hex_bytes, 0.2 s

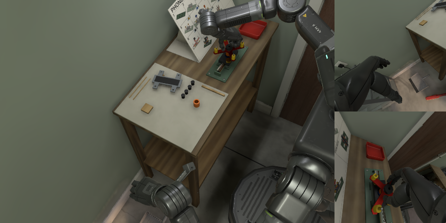R 177 1005 987, 4 100 2, 93 -4 37, 40, tips 15 19 125, 24 74 126, 6 74 125, -10 40 66, -21 39 60. L -138 939 295, 0 100 0, 82 0 -57, 96, tips 15 12 123, 21 -106 124, 4 -106 125, -13 -107 122, -28 -104 102. Base. Camera 1926, -9 84 54, 99 10 0

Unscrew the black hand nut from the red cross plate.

80A80B7FD7FB8027CBBCD7FE876800800781800803791802800800800800800800800800800800800800000800800800800800800800800800800800800800800800800800800
